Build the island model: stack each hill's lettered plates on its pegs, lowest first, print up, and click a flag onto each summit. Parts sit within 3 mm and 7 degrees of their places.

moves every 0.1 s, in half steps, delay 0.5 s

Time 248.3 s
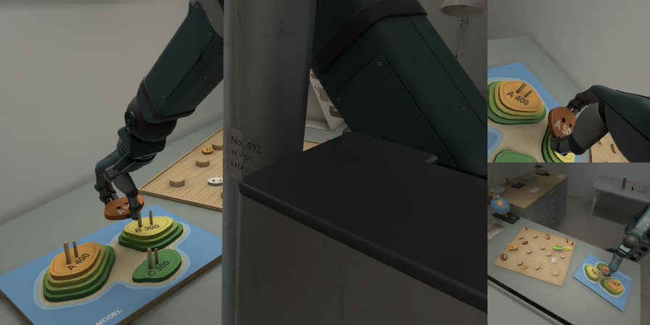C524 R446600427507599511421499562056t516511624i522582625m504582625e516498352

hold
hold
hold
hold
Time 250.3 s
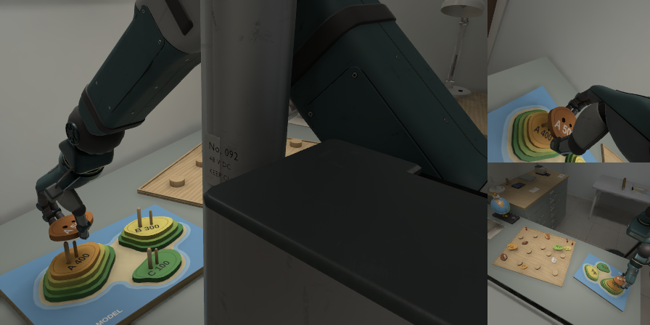C524 R428600410506599511414499552056t516511624i522582625m504582625e507499344

R496512501502496500500
R492524502503494497500
R492526502503494497500
R496520501
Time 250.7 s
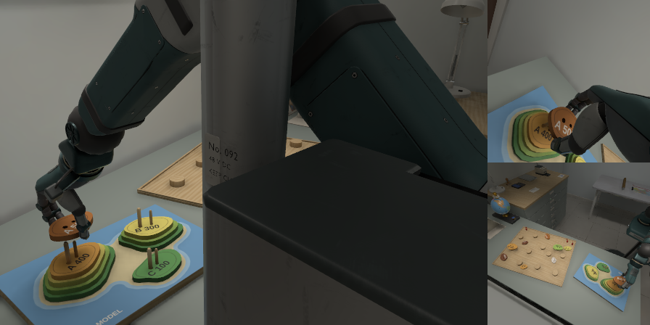C524 R428600410506599511414499552056t514511624i522581625m504582625e507499344

R500518500
R502516500
R500510500
hold
hold
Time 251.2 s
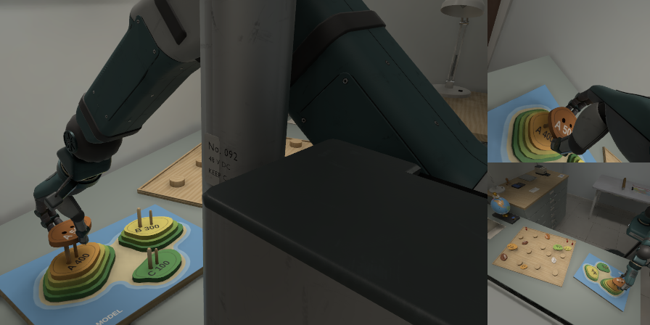C524 R426604410507599513413499549056t514511624i522581625m504582625e505501346

hold
R502508500
R502516500
R502522500t503524496i499485498
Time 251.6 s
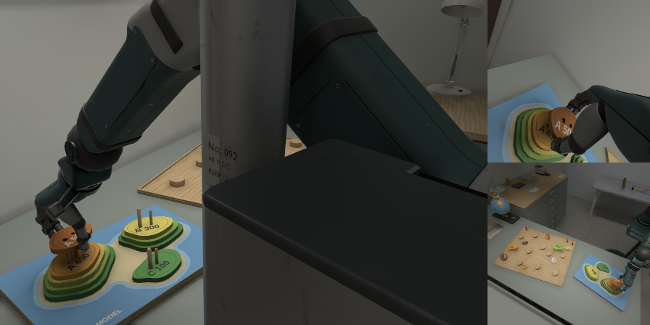C524 R426607411507599513413499549056t514511624i522581625m504582625e504502346

R500524500
R500526500
R500528500
R500520500
R500508500
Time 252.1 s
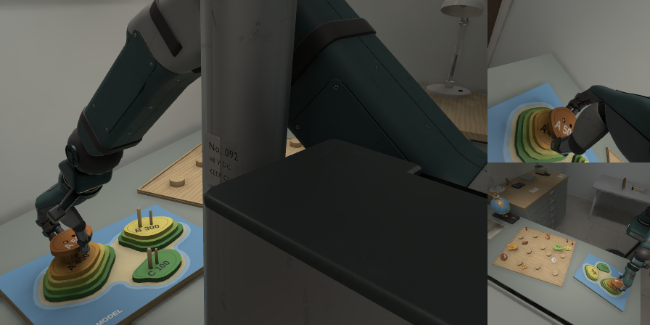C524 R426608410507599514413499549056t514511624i522581625m504582625e504503347

hold
hold
Rt500512499i499493499m500496499
Rt500500501i500499500m500499500
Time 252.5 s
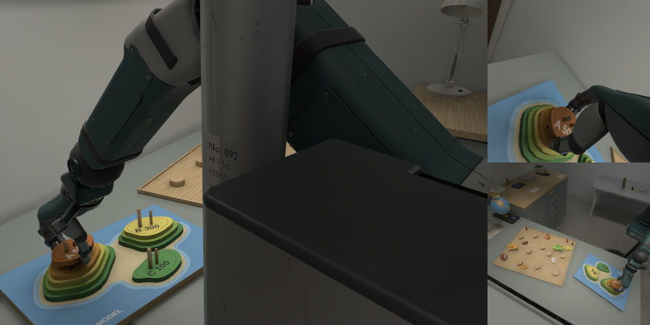C524 R426614410507599513413499549056t516511624i521582625m504582625e502506348

Rt500498500i500502500m500502500
Rt500496500i500504500m500504500
Rt500491499i500511500m500511500
hold
Rt500495500i500505500m500506500
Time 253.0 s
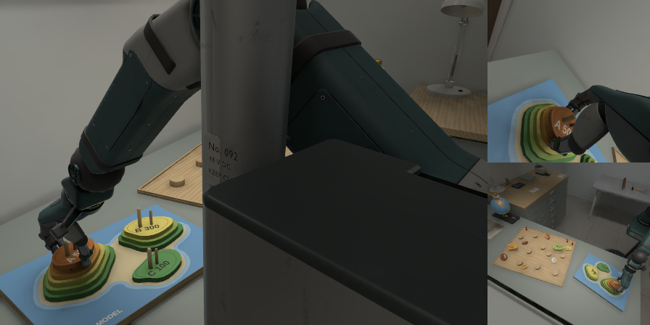C524 R426615411507599514413499549056t516511624i521582625m504582625e502506349

Rm500501500
R502482500t500501500
R502452501
R519436518500504500500
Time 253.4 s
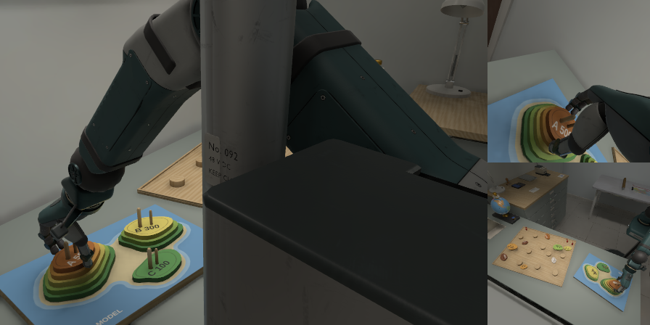C524 R426615411507599514413499549067t516506624i521587625m504587625e502506349

R546444547502510500500
R571466576502516500500
R585484593502518500500
R595494599501520498500
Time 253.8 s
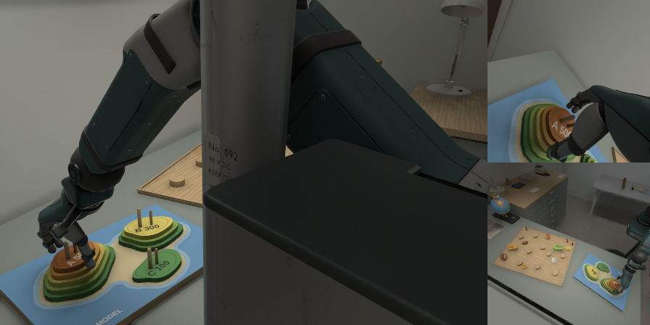C524 R426614411507599513413499549077t516501624i521592625m504593625e502506348

R601498600503520497500
R605498599503520497500
R609496592503520497500
R614496584503520497500
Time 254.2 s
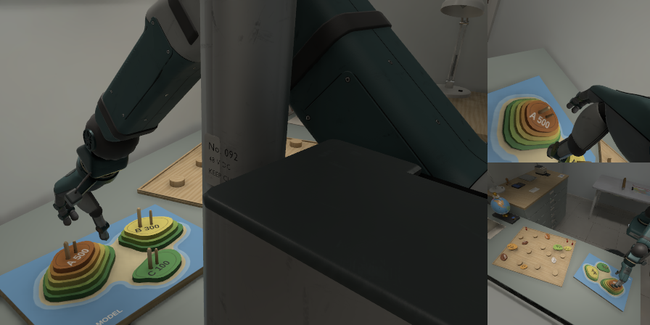C524 R434603419508599514416499554076t516501624i521592625m504592625e508501349

R619496579503520497500
R618496575503518497500
R615498572503518497500
R603498562501516498500
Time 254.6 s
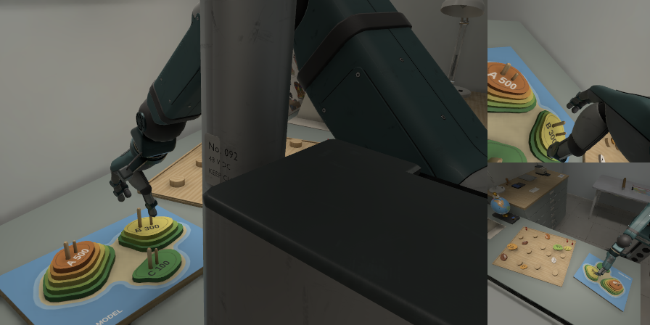C524 R453603439511598514424499565076t516501624i521592625m504592625e516502356

R583498549501512498500
R555498533502508500500
R526498515502504500500
R509500504
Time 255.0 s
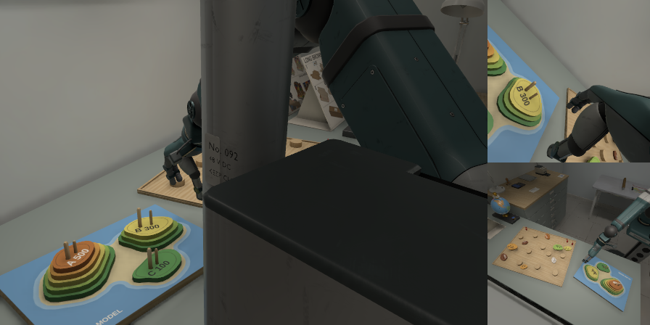C524 R476602455514598514434499575076t516501624i521592625m504592625e524502362

hold
hold
hold
hold
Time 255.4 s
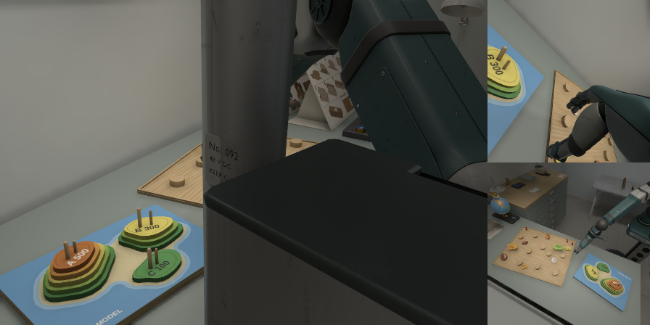C524 R493602466517598514441499581076t516501624i521592625m504592625e530504366

B503500501
B508500503
B514500505
B519500507
B525500509
B531500511
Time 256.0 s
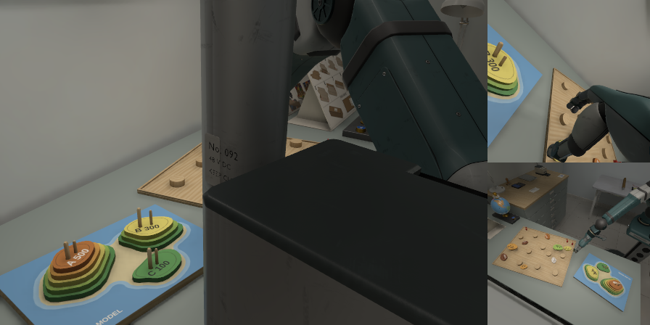C524 R494602466517598514441499581076t516501624i521592625m504592625e531504367

B537500513
B542501514
B546501516
B551501517
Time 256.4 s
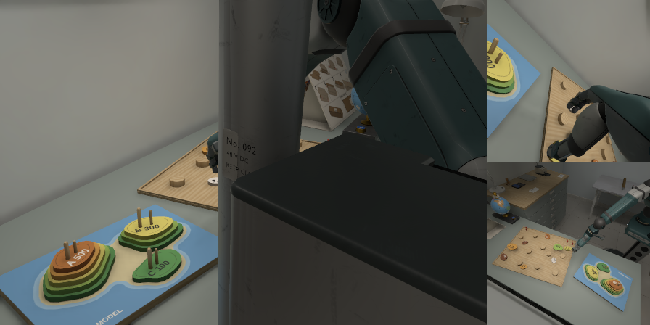C524 R495602469517598514440499580076t516501624i521592625m504592625e533504370

B556501518
B560501520
R498500500 B563501522
B567501523
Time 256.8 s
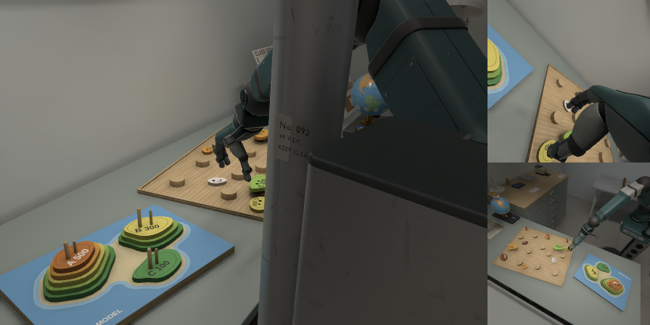C524 R499602478516598515438499578076t516501624i521592625m504592625e540504380

B570502525
B573502525
B574502525
B576502525
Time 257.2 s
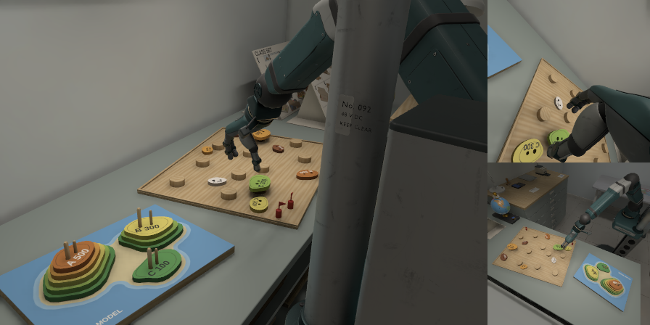C524 R505602491516598516433499575076t516501624i521592625m504592625e551504396

B577502527
B579502527
B580502526
B580502527
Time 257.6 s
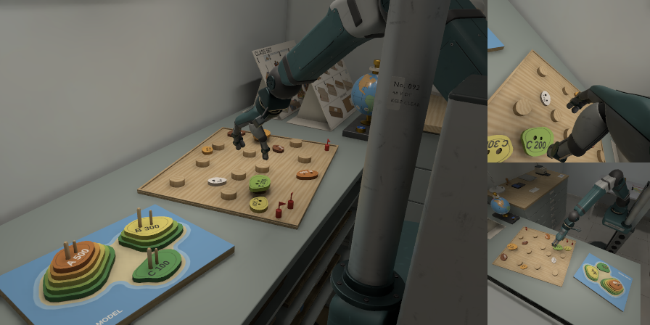C524 R510602509514598517428499570076t516501624i521592625m504592625e563504417

B578502527
B577502527
B577502526
B575502525
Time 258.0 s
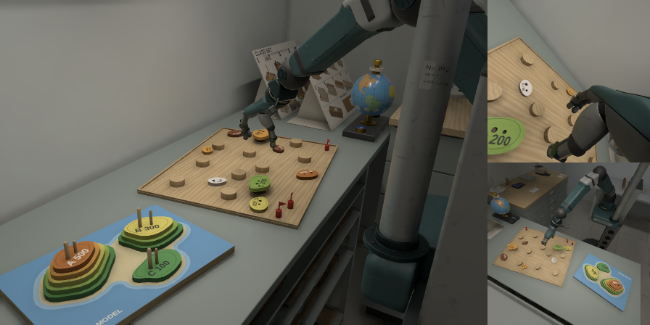C524 R515602529513598518423499564076t516501624i521592625m504592625e575504441

B573502525
B570502524
B567502522
B564501521
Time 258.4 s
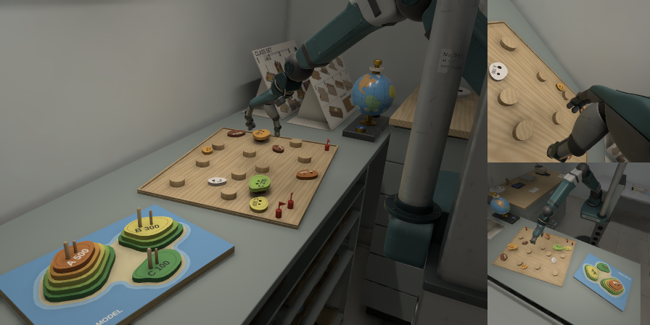C524 R519602550512598519419499558076t516501624i521592625m504592625e586504467

B560501519
B556501519
B552501519
R502498500 B547501516
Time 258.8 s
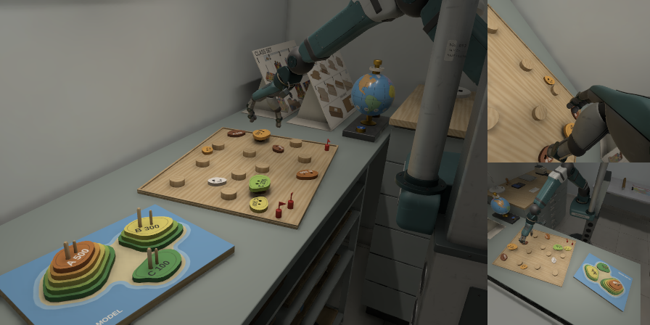C524 R521602569510598519414499552076t516501624i521592625m504592625e593504492

B542501514
B537501512
B532501511
B526501508
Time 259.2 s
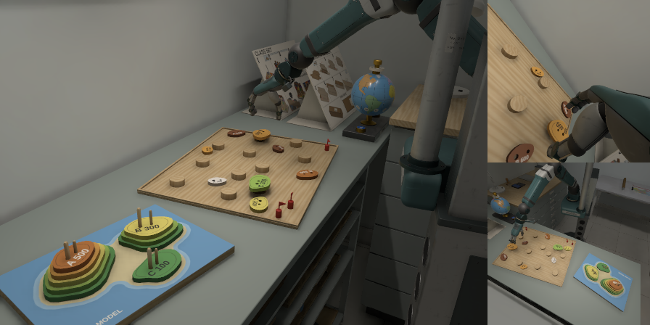C524 R522602586509598520412499547076t516501624i521592625m504592625e599504513

R500500500 B520500506
B515500504
B509500503
hold
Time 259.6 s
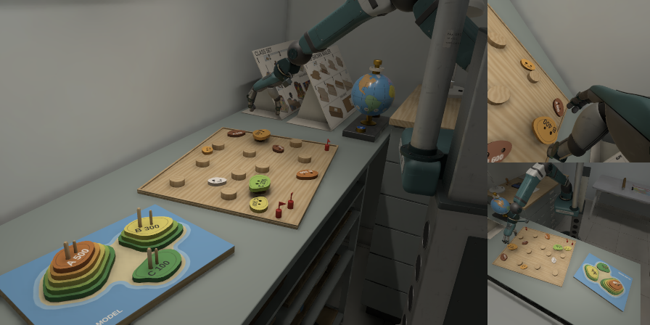C524 R521602598508598520410499543076t516501624i521592625m504592625e601504528

hold
B500500500
hold
hold
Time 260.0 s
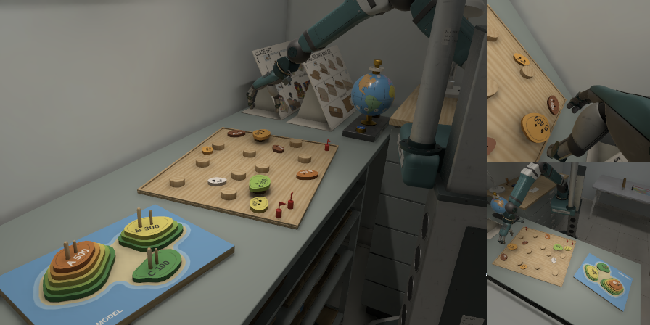C524 R522602604508598521409499541076t516501624i521592625m504592625e603504536

hold
hold
R500504500
R495526497t500498500i500501500m500501500
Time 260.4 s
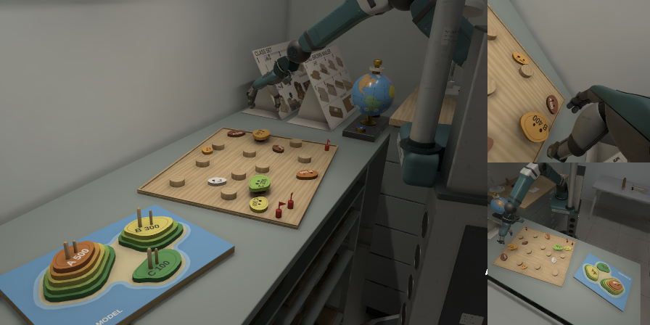C524 R522602605508598521409499541076t516501624i521592625m504592625e603504537

R490550492500498500500
R490564492
R495564495
R499558496
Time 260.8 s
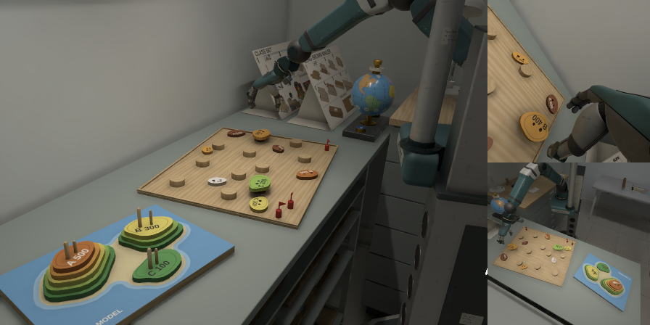C524 R522602605508598521409499541076t516501624i521592625m504592625e603504537

R500554498
R500550498500500500500
R500544500
R500528500
